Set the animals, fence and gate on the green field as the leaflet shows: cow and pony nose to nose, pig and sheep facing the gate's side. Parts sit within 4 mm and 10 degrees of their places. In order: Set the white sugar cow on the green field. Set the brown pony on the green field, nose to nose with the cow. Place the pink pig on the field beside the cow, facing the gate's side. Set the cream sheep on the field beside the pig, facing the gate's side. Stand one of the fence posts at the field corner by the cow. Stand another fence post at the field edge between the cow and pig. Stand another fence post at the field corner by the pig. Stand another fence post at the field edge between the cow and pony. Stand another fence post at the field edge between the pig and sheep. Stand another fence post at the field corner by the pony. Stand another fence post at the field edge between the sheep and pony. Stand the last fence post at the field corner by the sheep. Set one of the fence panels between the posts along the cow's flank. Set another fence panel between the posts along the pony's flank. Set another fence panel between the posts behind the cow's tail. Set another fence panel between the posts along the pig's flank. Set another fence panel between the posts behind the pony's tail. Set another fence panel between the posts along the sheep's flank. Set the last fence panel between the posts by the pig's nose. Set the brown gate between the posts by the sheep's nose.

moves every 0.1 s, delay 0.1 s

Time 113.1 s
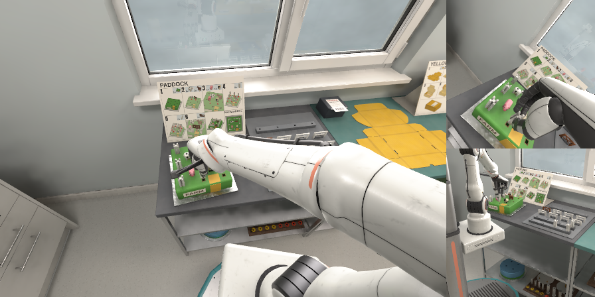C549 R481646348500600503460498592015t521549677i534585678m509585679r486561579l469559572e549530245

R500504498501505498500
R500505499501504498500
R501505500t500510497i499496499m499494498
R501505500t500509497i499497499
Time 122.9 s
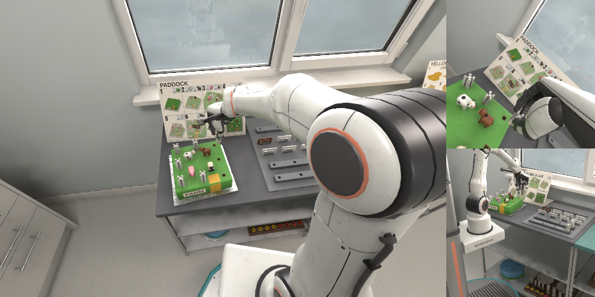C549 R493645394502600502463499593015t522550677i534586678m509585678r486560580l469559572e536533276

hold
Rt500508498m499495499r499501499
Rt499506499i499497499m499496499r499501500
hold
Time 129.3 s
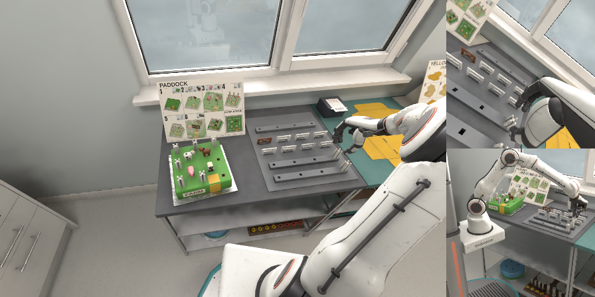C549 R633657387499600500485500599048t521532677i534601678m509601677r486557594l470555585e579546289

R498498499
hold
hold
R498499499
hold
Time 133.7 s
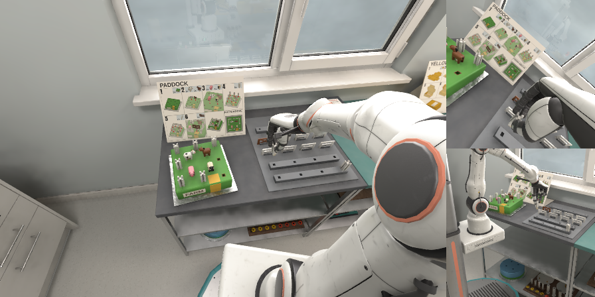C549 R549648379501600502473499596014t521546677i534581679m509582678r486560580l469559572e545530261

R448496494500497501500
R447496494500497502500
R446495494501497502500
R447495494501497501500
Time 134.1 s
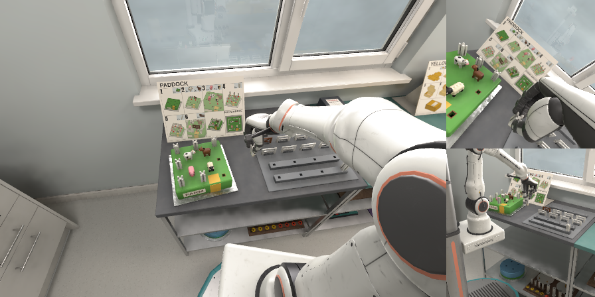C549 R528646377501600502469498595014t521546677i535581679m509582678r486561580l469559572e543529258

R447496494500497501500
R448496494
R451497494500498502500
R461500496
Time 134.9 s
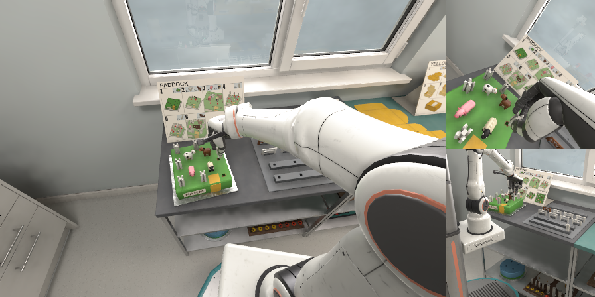C549 R496646374500600502465498594014t521546677i535580679m509582678r486561580l469559572e541530259

Rt502509498i498494498m500498499
hold
hold
R502500500
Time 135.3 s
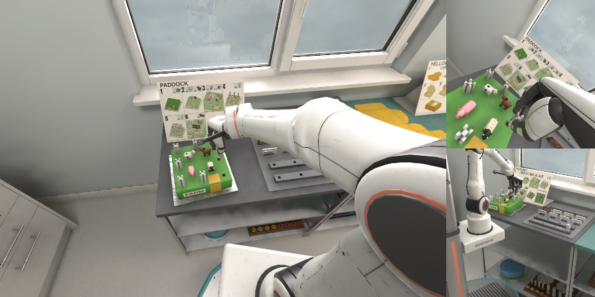C549 R496646374500600502465498594015t521546677i534581679m509582678r486561580l469559572e541530259

R503500500
hold
hold
R501499499
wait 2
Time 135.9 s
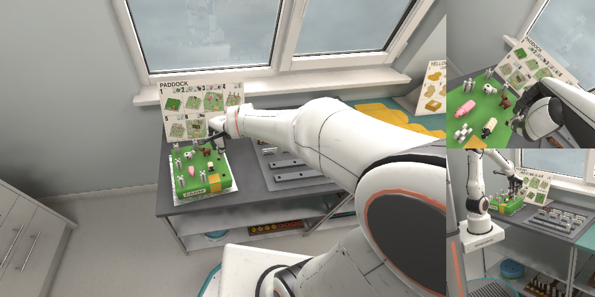C549 R496646374500600502465498594015t521546677i534581679m509582678r486561580l469559572e541530259

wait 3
R500501501499504503500
R500503502498506506500
R500504502498504505500
R501505500
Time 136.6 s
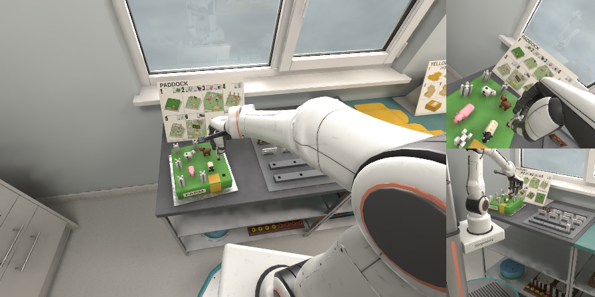C549 R496647374494600500470498595015t521546677i534581679m509582678r486561580l469559572e541530260

R501505499
R501506499
R501507499
R501508499
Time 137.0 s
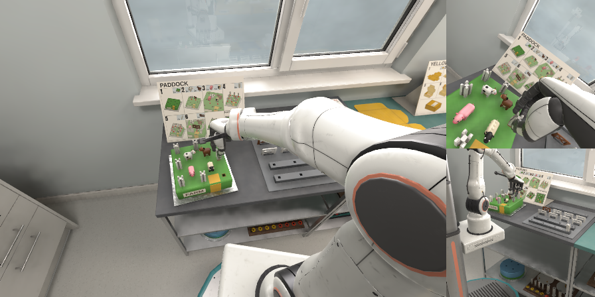C549 R495651374494600500471498596015t521546677i534581679m509582678r486561580l469559572e540530263

R501507499
R501505500
hold
R501500499
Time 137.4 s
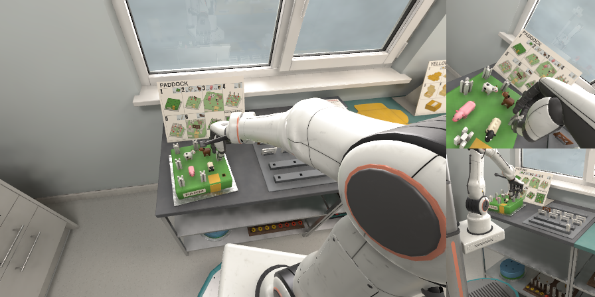C549 R496653375494600500471498596015t521546677i534581679m509582678r486561580l469559572e540530264

hold
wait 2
Rt501505499i499496499m500499500
R501498499t500499500i500499500m500499500
Ri500501500m500501500
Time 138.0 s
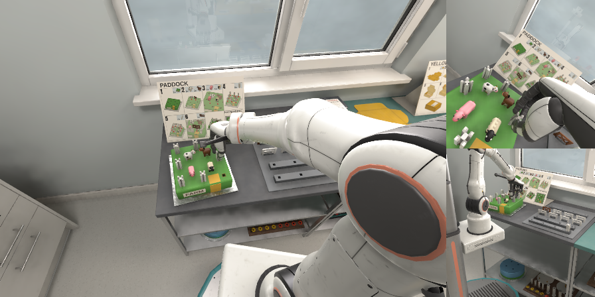C549 R496653374494600500471498596015t521546677i534581679m509583678r486561580l469559572e540530264

R501496500t500498500i500502500m500502500
R501487500t500499500i500503500m500503500
R503478500t500498500i500503500m500503500
R515475499t500493499i500511499m500508499r500497504l501498504
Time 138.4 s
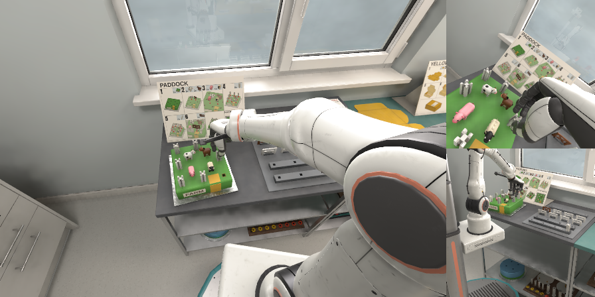C549 R496649375493600500471498596020t521543677i534584679m509585678r486561580l469559572e540530262

R529477498500501500500t500489499i499514499m500513500r500498504l500498505
R542487497t500489499i499515499m500514500r500497509l501497505
R551498498t500494500r500499506l501499506
R554504498500501499500i500504500l501500505
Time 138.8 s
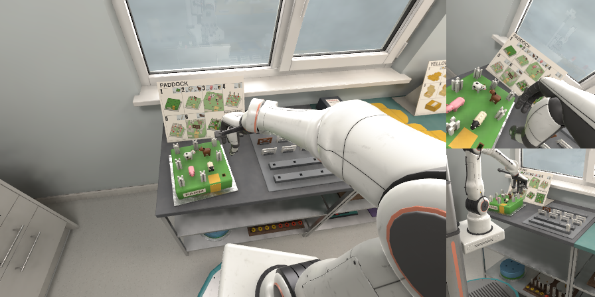C549 R512642374493600501472497596048t521532676i533600678m509600678r486558588l470556579e543529254

R554506498499502498500r500500503l500500504
R555506497499502498500r500500503
R555506498499502498500r500500503l500500502
R554506498500502498500r500500503l501500502
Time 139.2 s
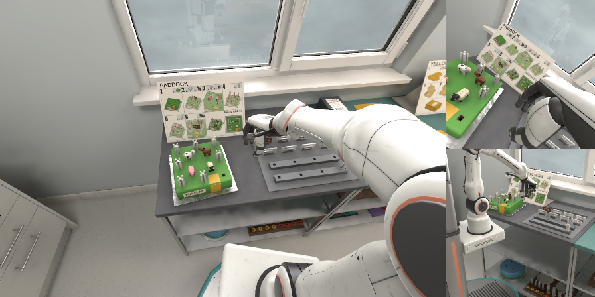C549 R533644373494600501474498596049t521531677i533602678m509601678r486558591l469556583e543529253

R554507498500502498500r500499502
R554507497499503498500
R554506498499503498500
R554505498499502497500
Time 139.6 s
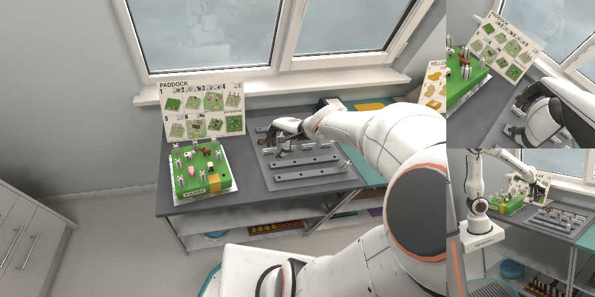C549 R559647373495600501477498597049t521531677i533602678m509601678r486557594l470556584e545529258

R553506497499502497500
R553506497
R554506498499502498500
R553506498499502498500
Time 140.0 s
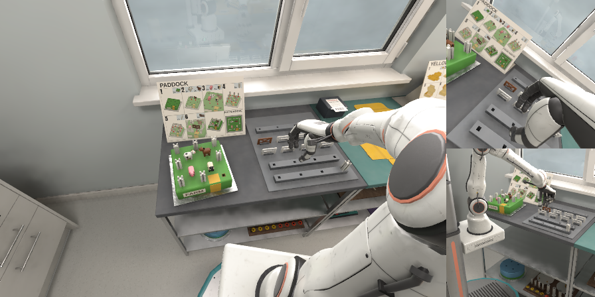C549 R583649372497600500480499598049t521531677i533602678m509601678r486557594l470556584e551531266

R552506498500502498500
R553506497500503498500
R553505497
R552505498499502498500
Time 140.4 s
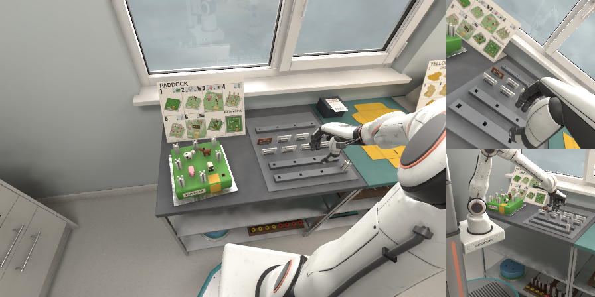C549 R603652371498600501483499598049t521531677i533602678m509601678r486557594l470556584e558533271

R551505498
R551506498500502498500
R548507498
R537507498
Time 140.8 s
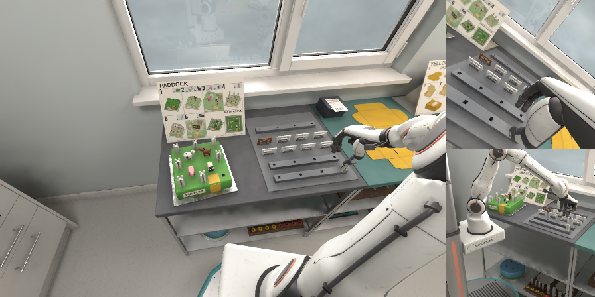C549 R626654370499600500485500599049t521531677i533602678m509601678r486557594l470556584e570537278

R524507498
R511504499
R502501500
hold
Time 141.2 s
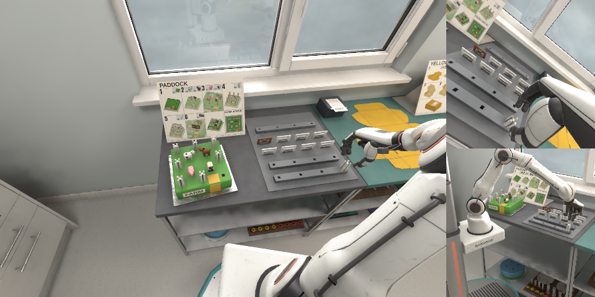C549 R635657370499600500485500599049t521531677i533602678m509601678r486557594l470556584e577541281

hold
hold
hold
R497498499
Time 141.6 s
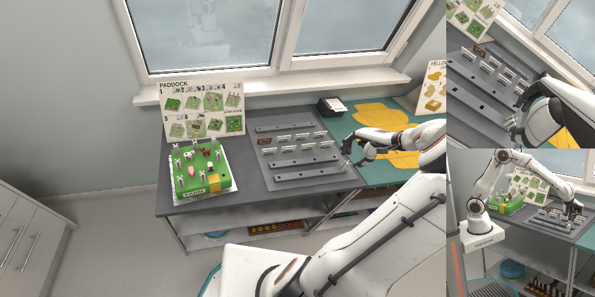C549 R635657370500600500485500599049t521531677i533602678m509601678r486557594l470556584e577541281

hold
hold
hold
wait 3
R500508500t501505500i500495500m500495500
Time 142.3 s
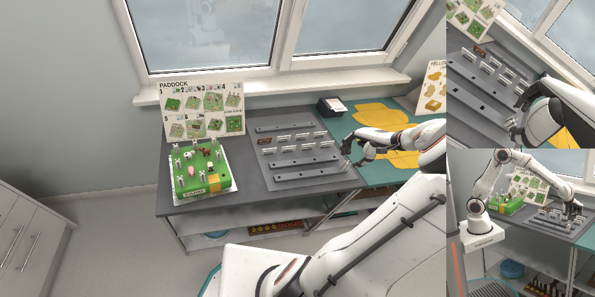C549 R635657370500600500485500599049t521531677i533602678m509601678r486557594l470556584e576541281

R500516501
R500520501t500505500i500495500m500495500
R500517500t500504500i500495500m500495500
R499510499t500504500i500495500m500495500
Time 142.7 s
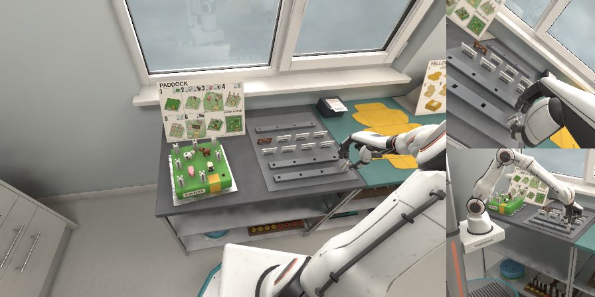C549 R635664371500600500485500599038t521537677i533596678m509596678r486557594l470556584e579543283

Rt500504500i500495500m500495500
Rt500504500i500495500m500495500
Rt500504500i500495500m500495500
Rt500504500i500495500m500495500
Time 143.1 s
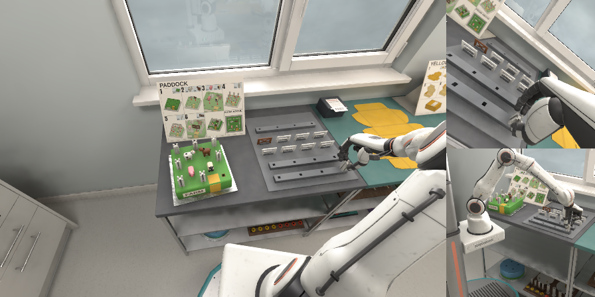C549 R635666371500600500485500599027t522541677i533590678m509589678r486557594l470556584e580544284

Rt500505500i500495500m500495500
Rt500505500i500495500m500495500
Rt500505500i500495500m500495500
R500497499t500501500i500499500m500499500
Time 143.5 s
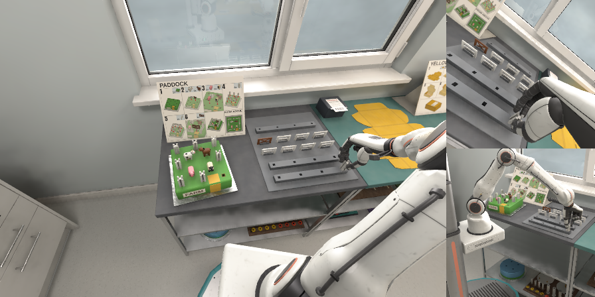C549 R635666371500600500485500599017t522546677i534584678m509584678r486557594l470556584e580544283

R500491499t500505499i500498499m500499499r500500499
R498483499t500509497i499497498m500497498r500500496l500500497
R492473499t501511496i499495498m500495497l501500496
R484469498r500500496l501501496
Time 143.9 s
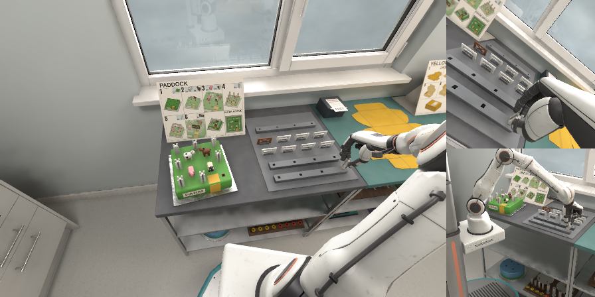C549 R634661370500600500485500599015t522547677i534584678m509584678r486557591l470556583e578542282

R469475495500499500500t500510497i499494498m499495498r500500496l501501496
R454486493t500510498r500500496
R447493493500498500500r500501496l500501497
R447495493r500501496l500501497
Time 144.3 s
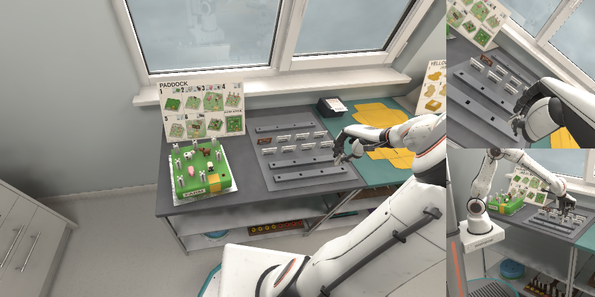C549 R619652368501600501484500599015t522547676i534583678m508583678r486557586l470557578e567536275

R448496493500497501500
R448496493500497501500r499501496l500501497
R448496492500497501500
R448496492500497501500
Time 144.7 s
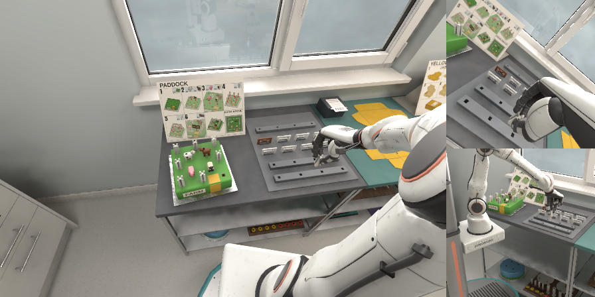C549 R596650366501600501480499598015t522547677i534583678m508583678r486558582l470558574e555531266

R448496493500497501500r500502498l500501498
R448496493500497501500
R448496493500497501500
R448496493500497501500
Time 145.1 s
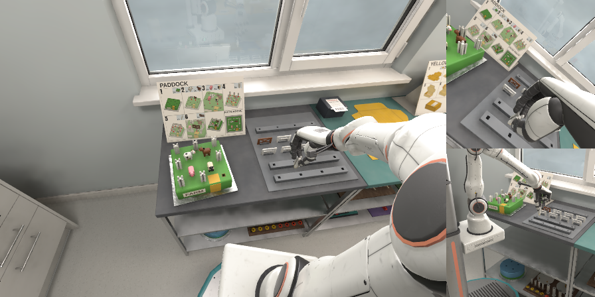C549 R573649362501600501476499597015t522547677i534583678m508583678r486560580l469560572e545529256

R448496493500497502500
R448496493501497502500
R448496493501497501500
R448496493500497501500
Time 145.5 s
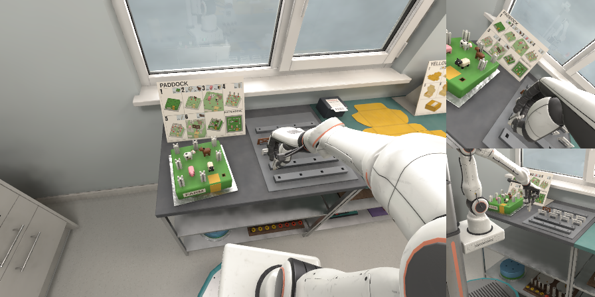C549 R547647359502600502472499596015t522547677i534583678m508583678r486560579l469560572e541530242

R448495493500497502500
R448495493501496502500
R447495494
R447496494500498502500
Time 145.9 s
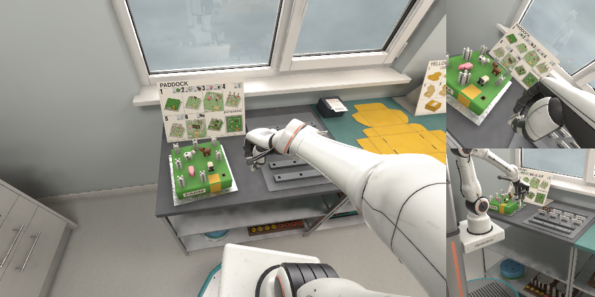C549 R527646357501600502468498595015t522547677i534583678m508583678r486560579l469560572e543531237

R449497493500498502500
R452498493500498502500
R461500495
R473503497
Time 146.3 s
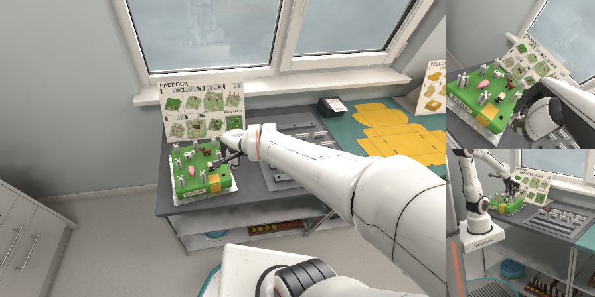C549 R506645354501600502466498594015t522547677i534583678m508583678r486560579l469560572e548531237

R486502498
hold
Rt500509498i499495499r499501500
Rt500507498i499496499m500497499
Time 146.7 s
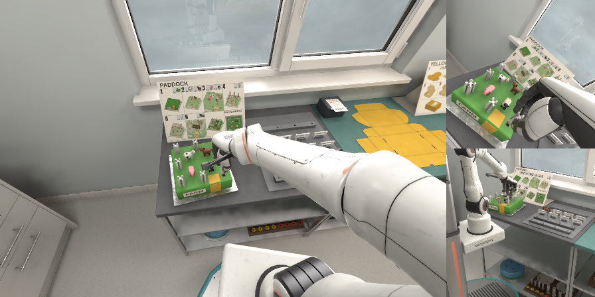C549 R501646353500600502466498594015t522547677i534583678m508583678r486560579l469560572e548530239

hold
Rl501500501
R501500500
R502500500
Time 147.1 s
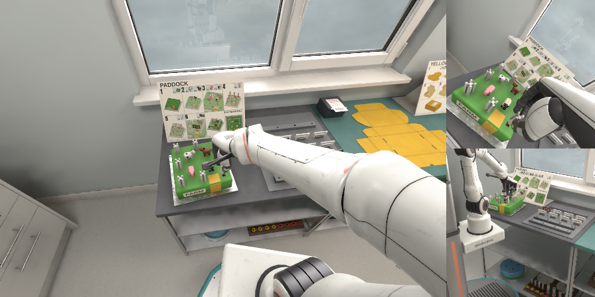C549 R501646353500600502465498594015t521547677i534583678m508583678r485561580l469560573e548530239

R502500500
hold
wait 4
R501502501
R501504502499501500500
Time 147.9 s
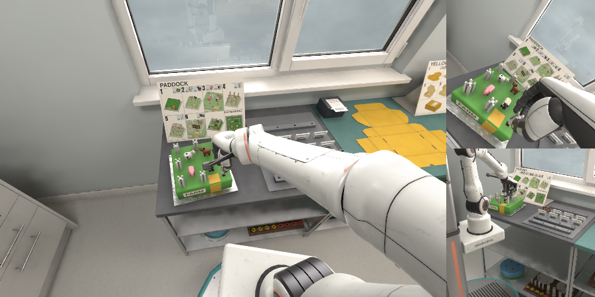C549 R501646353500600502466498594015t521547677i533583678m508583678r485561580l469560573e548530239

R501505501
R500504500
R501505499
R501506499
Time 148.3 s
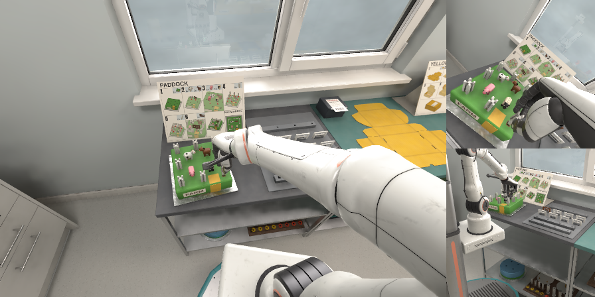C549 R501649354500600501466499594015t521547677i533583678m508583678r485561580l469560573e547530242

R501508500
R501509500
R501507500
R501504499
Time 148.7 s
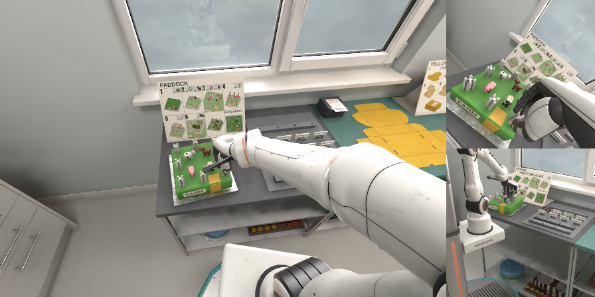C549 R501652354500600501466499594015t521547677i533583678m508583678r485561580l469560573e546530244

R501502499
hold
R500500500
hold
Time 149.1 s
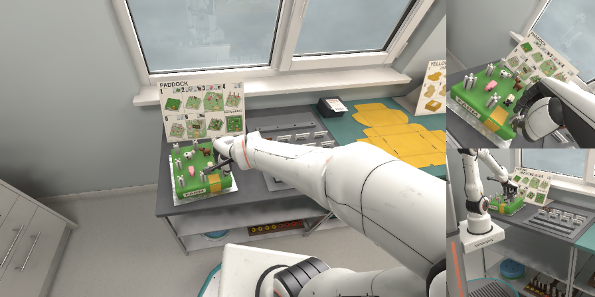C549 R501653354500600501466499594015t521547677i534583678m508583678r485561580l469560573e546530245

R501500500
hold
hold
Rt500506499i499497499
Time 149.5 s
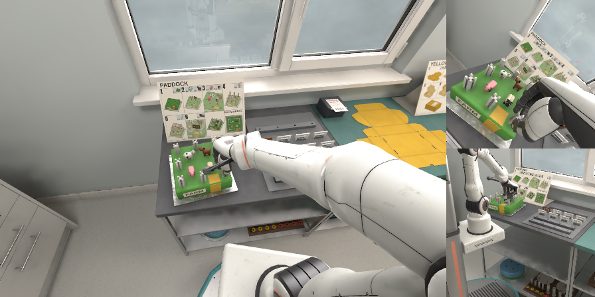C549 R501654354500600501466499594015t521547677i533583678m508583678r485561580l469560573e546530245

R501499499t500502500i500499500m500499500
R501498499t500499500i500501500m500501500l500500501
R501496500t500499500i500501500m500502500l500500501
R500489500t500498500i500502500m500502500l501500500
R502481501t500498500i500503500m500503500l501500500
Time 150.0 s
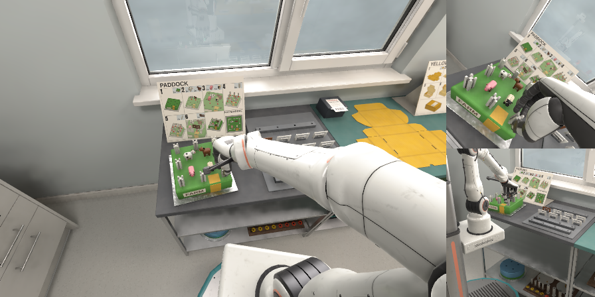C549 R501652354500600501466499594018t521545677i533585678m508585678r485561580l468560573e547530243

R510477506t500495500i500507500m500506500r500499502l501499501
R519479513499501500500t500495500i500508500m500508500r500498506l500500504
R528491521499502500500r500498505l500498505
R535503527500503499500r501496506l502496505
